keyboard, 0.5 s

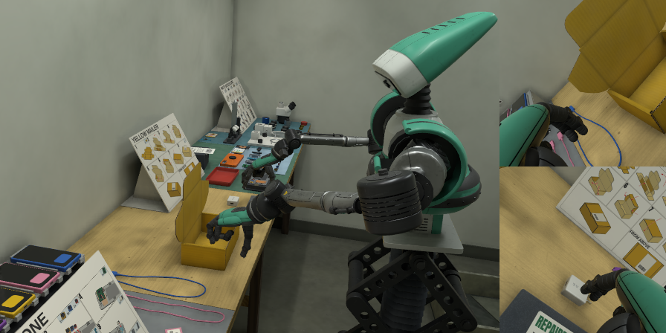R 73 655 1630, -1 100 1, -98 -1 18, 96, tips 15 -9 124, 24 103 125, 6 102 125, -10 40 67, -21 39 59. L -19 589 1057, -16 98 8, 87 18 -46, 71, tips 15 -4 124, 24 -90 125, 6 -90 125, -10 -40 66, -21 -39 60. Base. Camera 1540, 2 33 94, 100 -6 0

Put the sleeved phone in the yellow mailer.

R> f50
